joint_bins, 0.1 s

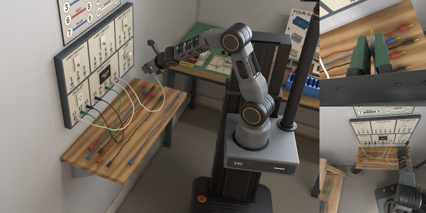R joints 116 20 109 -45 1 -134, -196 -510 186, -35 -68 -64, -88 47 -1, 11. Torso joints 466. Base. Camera 1388 -236 1213, -78 -10 -62, -15 99 3

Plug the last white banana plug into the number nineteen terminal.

128 133 125 158 117 87 0 128 128 128 128
